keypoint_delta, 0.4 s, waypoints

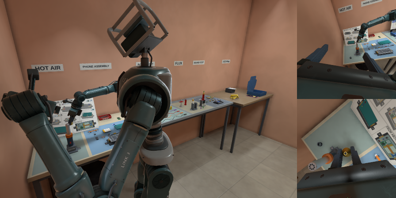R -558 463 944, -42 90 -5, -14 -1 99, 26. L -388 163 475, -54 25 81, 81 43 40, 110. Base. Camera 637, 0 29 96, 100 0 0

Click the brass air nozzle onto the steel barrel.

R517432450498500510501500489 L500500500 B500500500
